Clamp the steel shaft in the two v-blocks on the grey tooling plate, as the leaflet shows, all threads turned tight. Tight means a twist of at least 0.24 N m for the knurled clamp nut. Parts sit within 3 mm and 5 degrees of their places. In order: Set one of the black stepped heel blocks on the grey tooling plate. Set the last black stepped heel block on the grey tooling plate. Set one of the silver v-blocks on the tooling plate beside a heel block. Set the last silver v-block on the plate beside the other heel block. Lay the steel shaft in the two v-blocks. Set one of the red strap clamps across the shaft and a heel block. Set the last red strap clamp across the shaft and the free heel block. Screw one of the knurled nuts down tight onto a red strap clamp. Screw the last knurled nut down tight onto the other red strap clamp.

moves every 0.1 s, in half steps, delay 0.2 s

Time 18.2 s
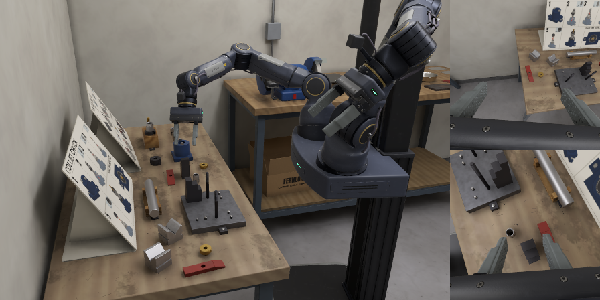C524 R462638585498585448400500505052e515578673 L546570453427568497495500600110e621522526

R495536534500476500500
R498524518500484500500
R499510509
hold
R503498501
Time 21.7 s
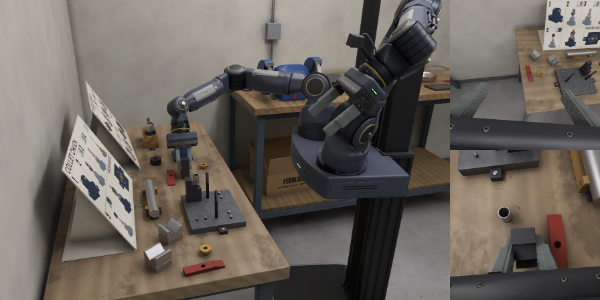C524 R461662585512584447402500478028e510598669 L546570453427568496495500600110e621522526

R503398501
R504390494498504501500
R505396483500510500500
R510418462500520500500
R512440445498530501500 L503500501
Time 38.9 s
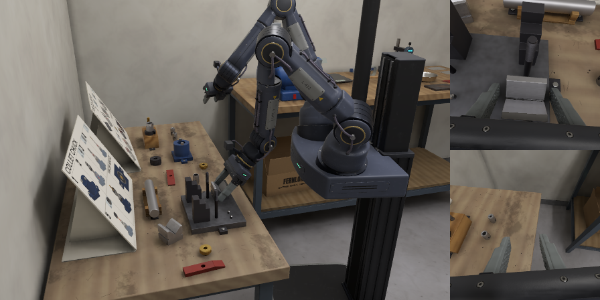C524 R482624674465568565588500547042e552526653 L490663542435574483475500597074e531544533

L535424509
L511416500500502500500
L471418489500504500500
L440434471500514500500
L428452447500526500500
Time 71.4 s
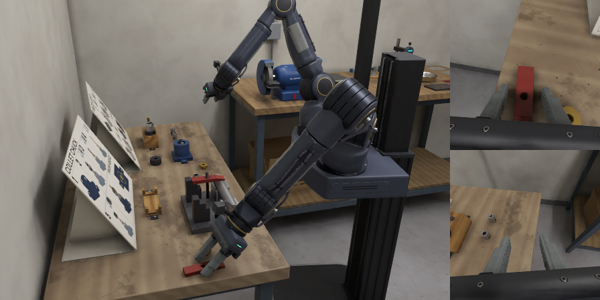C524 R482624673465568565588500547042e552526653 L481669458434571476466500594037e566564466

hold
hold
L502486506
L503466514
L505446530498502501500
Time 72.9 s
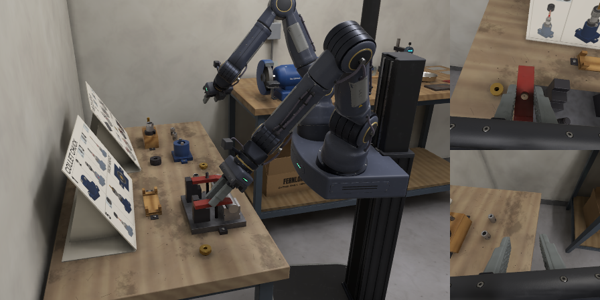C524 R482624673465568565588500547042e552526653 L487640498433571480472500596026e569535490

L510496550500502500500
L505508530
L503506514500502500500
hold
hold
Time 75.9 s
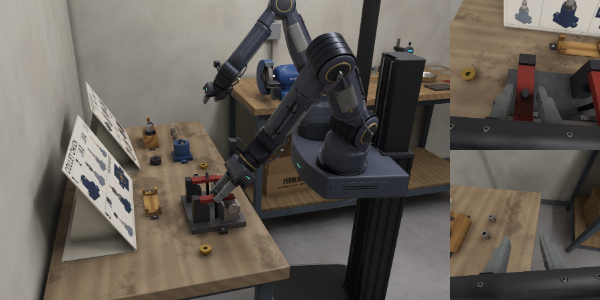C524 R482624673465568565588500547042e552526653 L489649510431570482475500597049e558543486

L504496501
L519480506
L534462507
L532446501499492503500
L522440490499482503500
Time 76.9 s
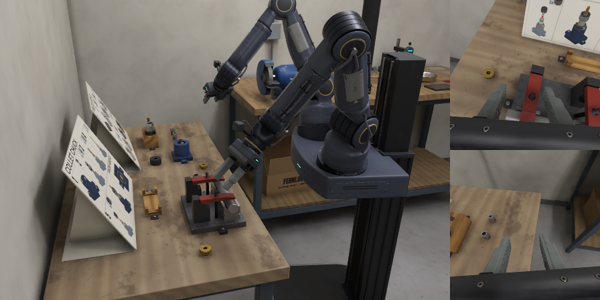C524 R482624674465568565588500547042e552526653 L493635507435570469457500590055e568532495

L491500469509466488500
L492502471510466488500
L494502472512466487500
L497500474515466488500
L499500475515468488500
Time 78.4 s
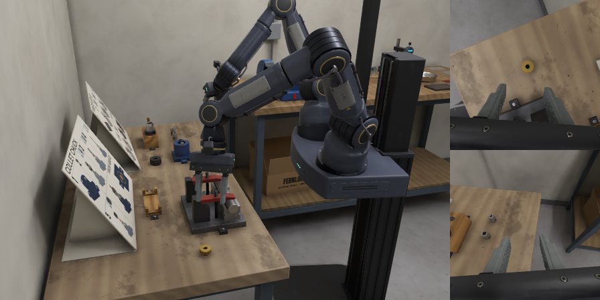C524 R482624673465568565588500547042e552526653 L487639484496596473401500515055e556542489

L497530480519468500500
L495534481520466501500
L493536481518468504500
L492538479517470505500
L492530484511476502500
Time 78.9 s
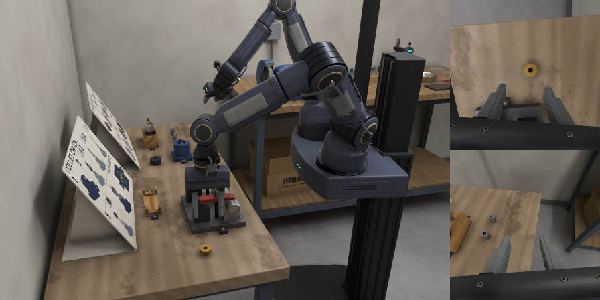C524 R482624673465568565588500547042e552526653 L486647479502600492401501484055e553550483

L494520489507482502500
L498510494503490503500
L502502499
L503498501500500500500
hold
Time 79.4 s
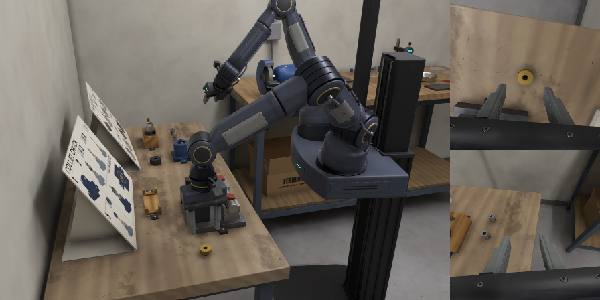C524 R482624673465568565588500547042e552526653 L484653475501600500405501468055e551555480

hold
L501520502
L501542504
L501556502e487532488
L503556501499500503500e486534486
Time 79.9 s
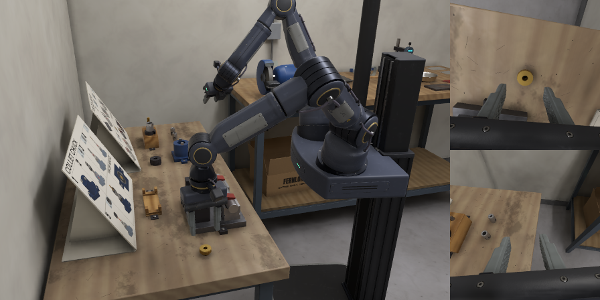C524 R482624673465568565588500547042e552526653 L484655475501600500405501468055e551556480

L503550501
L503538501
L501520502
hold
hold
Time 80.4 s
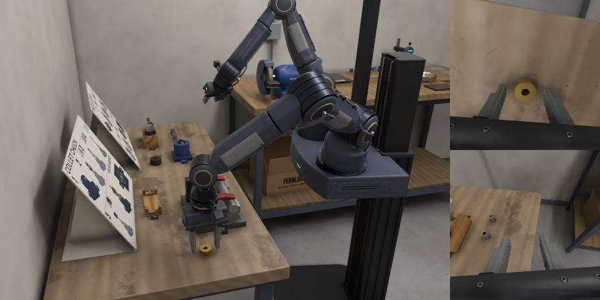C524 R482624673465568565588500547042e552526653 L484669476500600500405500468055e547563477

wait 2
L503498501500500500460
L503498501500500500460
L503498501500500500460
L502498499500500500460
L500498500500500500465
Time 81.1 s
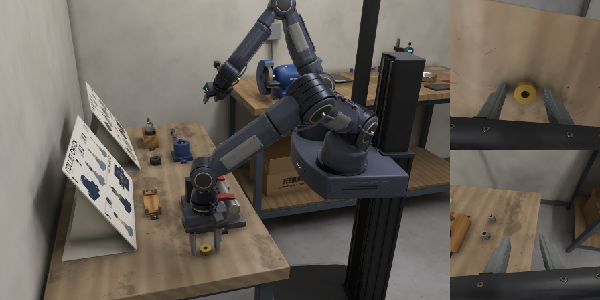C524 R482624673465568565588500547042e552526653 L484670476500600500405500468050e547564477

L501498502
L501496504
L503478508
L505456513
L510440533
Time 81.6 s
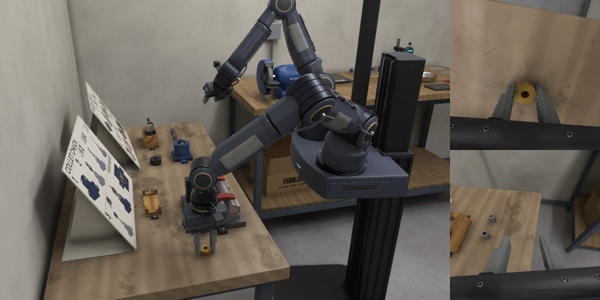C524 R482624673465568565588500547042e552526653 L484670476500600500405500468030e547564477

L512430551
L513430565
L515434571
L517436575
L517436575
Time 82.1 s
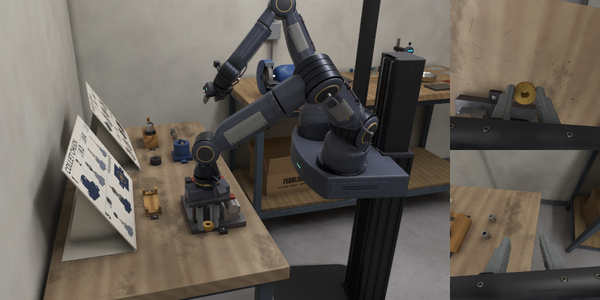C524 R482624673465568565588500547042e552526653 L486655486500600500405499468030e551552482

L517440575
L515452571
L512476557
L509498537502500499500
L507506519
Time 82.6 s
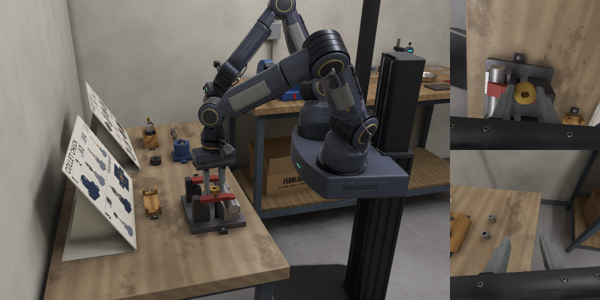C524 R482624674465568565588500547042e552526653 L490638507500600500405499468030e556540491

hold
hold
hold
L500508500
L498518501
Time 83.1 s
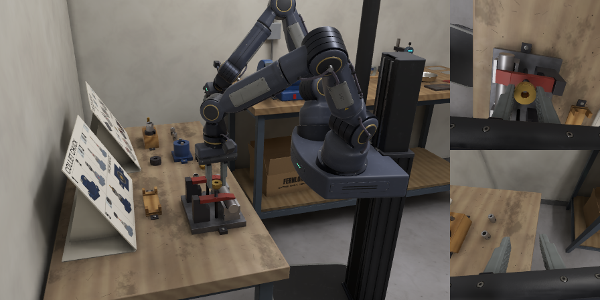C524 R482624673465568565588500547042e552526653 L491639511500600500405500468030e556540491

L501520502
L501516502
L503514501
L503512501
L502506499
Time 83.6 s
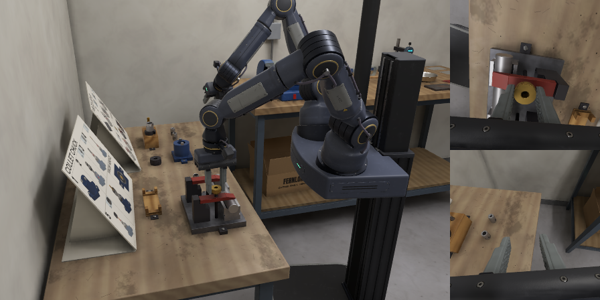C524 R482624673465568565588500547042e552526653 L491644511500600500405500468030e553542491

hold
hold
L502504499498548501500
L502504499498594501500
L502504499500610500500
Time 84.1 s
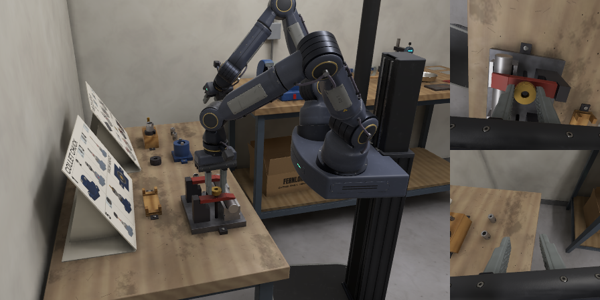C524 R482624674465568565588500547042e552526653 L491645511500600500404500472030e553543491

L502504499500610500500
L502504499500610500500e501526472
L502504499500614500500
L502504499502612499500
L502504499502610499500
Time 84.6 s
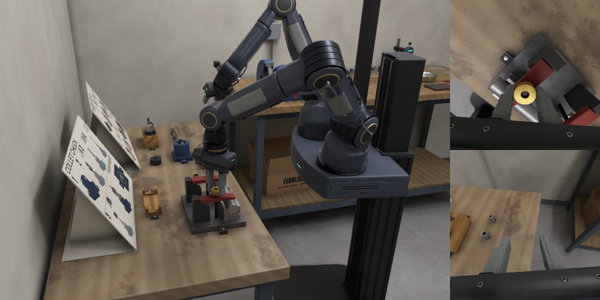C524 R482624674465568565588500547042e552526653 L491645511500600500426500568030e554547485

L502504499500610500500
L502504499501612502500
L502504499501612502500
L502504499500612500500e498532477
L502504499500610500500
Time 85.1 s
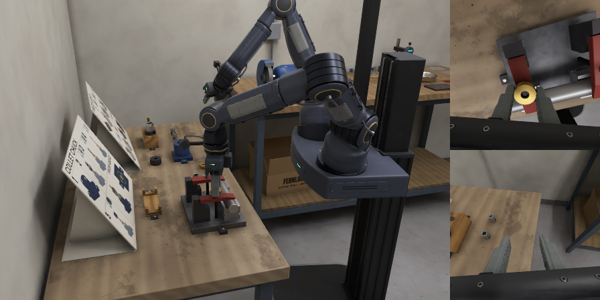C524 R482624674465568565588500547042e552526653 L491645511500600500521500598030e554552480

L502504499500612500500
L502504499500612500500
L502504499500614500500
L500504500500610500500
L500504500500612500500e496534482
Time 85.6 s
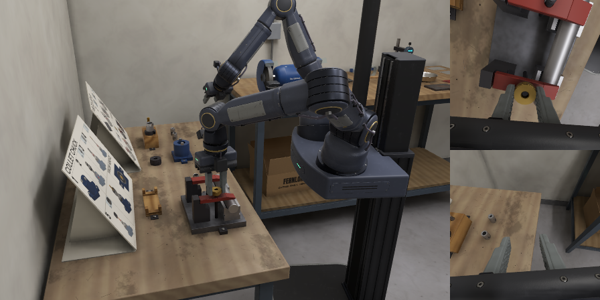C524 R482624674465568565588500547042e552526653 L491645511500600500595500532030e555559474

L500502500500610500500
L500502500500612500500
L500502500500612500500
L500502500500612500500e497532486
L500502500500610500500
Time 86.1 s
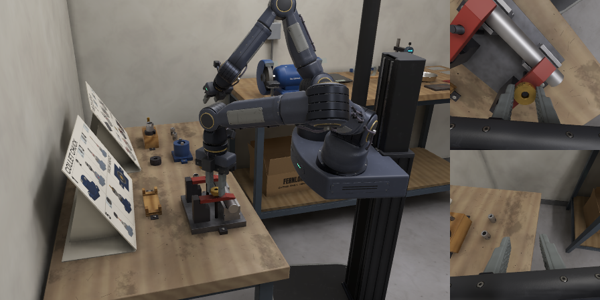C524 R482624673465568565588500547042e552526653 L491645511500600500567500426030e555567470

L500502500500612500500
L500502500500610500500
L500502500500604500500
L500502500500564500500
L500502500500526500500
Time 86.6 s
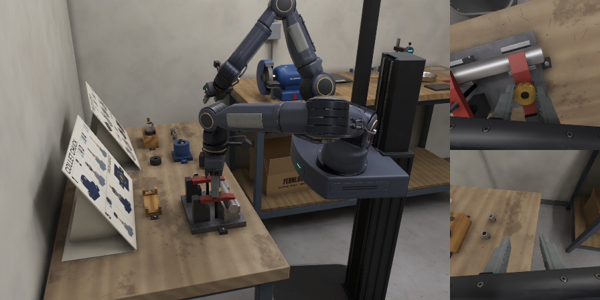C524 R482624673465568565588500547042e552526653 L491645511500600500482500402030e554572468

hold
hold
L500502500501500502513
hold
hold
hold
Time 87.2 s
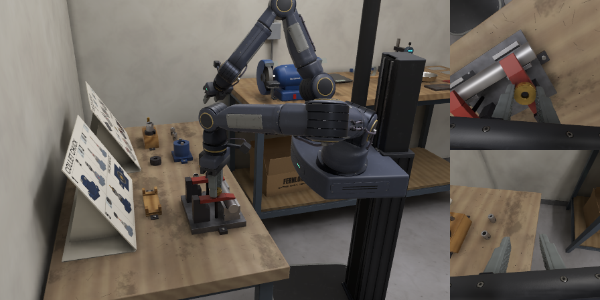C524 R482624673465568565588500547042e552526653 L491645511500600500463500407030e554574467

hold
hold
L504498501500492500500
L503498501500456500500e498500501
L503498501500418500500
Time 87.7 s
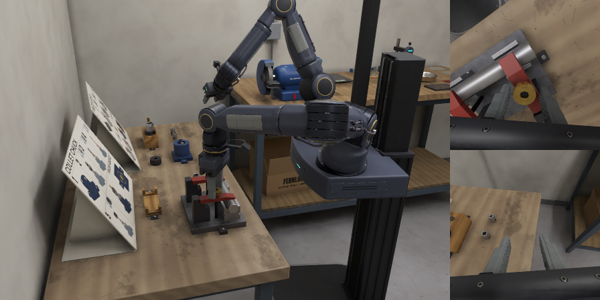C524 R482624673465568565588500547042e552526653 L490646511500600500463500407043e555574467

L503498501500400500500
L503498501500396500500
L501498502500396500500
L501498502500396500500e497482510
L502498499500398500500
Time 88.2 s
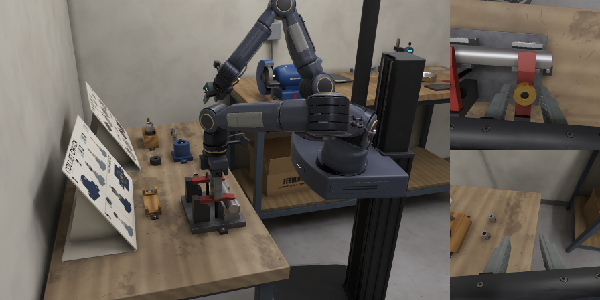C524 R482624673465568565588500547042e552526653 L491646511500600500533500405043e555570468

L503498501500396500500
L503496501500396500500
L503498501500396500500
L502498499500394500500e498484511
L501498502500398500500
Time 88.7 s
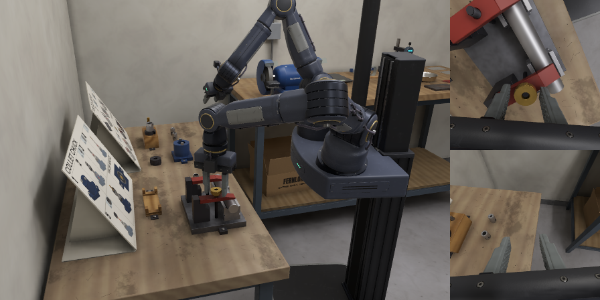C524 R482624673465568565588500547042e552526653 L491646511500600500599500484043e555562473

L503498501500398500500
L503498501500396500500
L503498501498396501500
L501498502498398501500
L503498501500398500500e498484513
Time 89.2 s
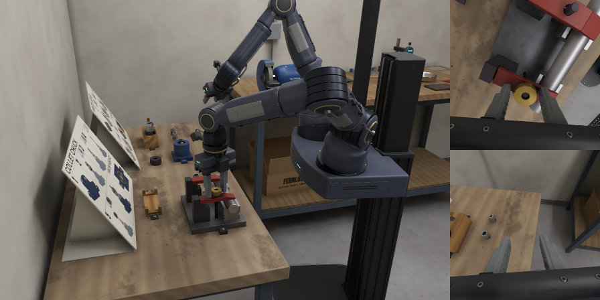C524 R482624673465568565588500547042e552526653 L491646511501600500575499567043e554558476

L502498499501398502500
L502498499500394500500
L501498502500398500500
L501498502500394500500
L503498501500398500500
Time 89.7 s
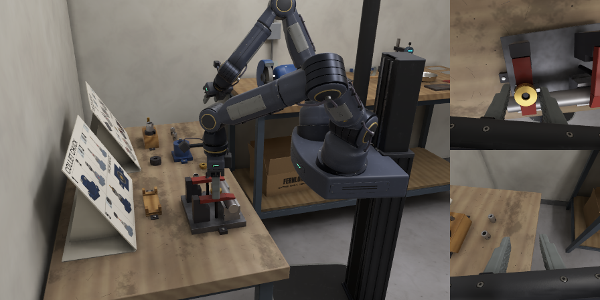C524 R482624673465568565588500547042e552526653 L491646511500600500487500599043e554552480

L503498501500396500500
L503498501498398501500
L503498501498396501500e495488517
L503498501500398500500
L502498499500396500500
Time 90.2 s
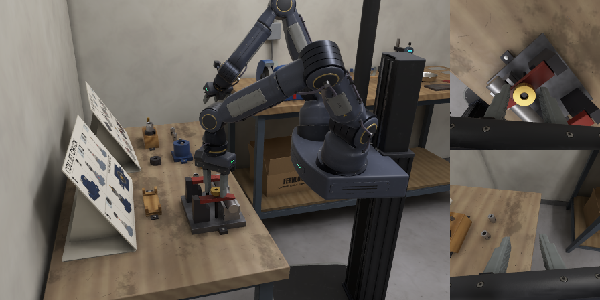C524 R482624673465568565588500547042e552526653 L491645511500600500410500544043e553546487

L500496500500402500500
L503498501500440500500
hold
hold
hold
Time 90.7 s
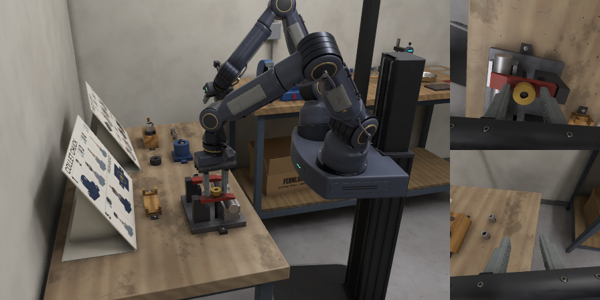C524 R482624674465568565588500547042e552526653 L491645511500600500408500462043e553543491

L500498500500500500460
L500498500500500500460
L503498501500500500460
L503498501500500500466
hold
hold
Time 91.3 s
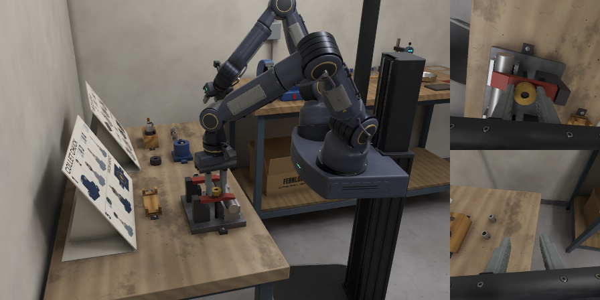C524 R482624674465568565588500547042e552526653 L491645511500600500408500461031e553543491

L500498500501524502500
L500498500501564502500
L500498500500592500500
L500498500500604500500
L500498500501604502500
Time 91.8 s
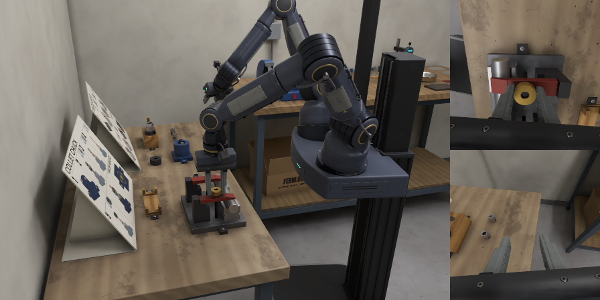C524 R482624674465568565588500547042e552526653 L491645511500600500400500500030e553545489

L500498500501604502500
L500498500500604500500
L500498500501604502500e501524474
L500498500501604502500
L500498500501602502500
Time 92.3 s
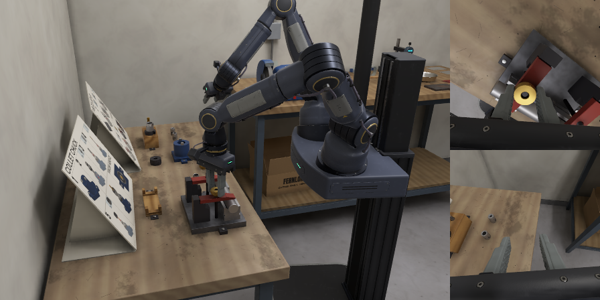C524 R482624674465568565588500547042e552526653 L491645511501600500436500577030e553548485

L500498500501604502500
L500498500500604500500
L500498500500606500500
L500498500501604502500
L500498500501604502500e501530478
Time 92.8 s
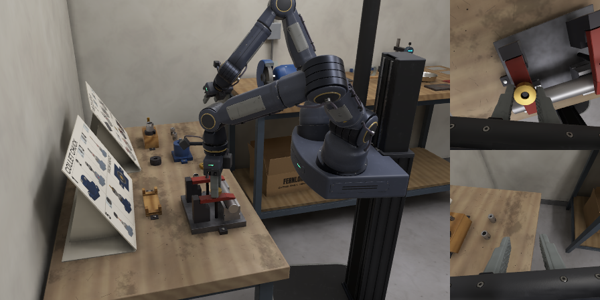C524 R482624673465568565588500547042e552526653 L491645511501600500527500596030e554553479

L500498500500602500500
L500498500500602500500
L500498500502602499500
L501498502502602499500
L501498502500602500500
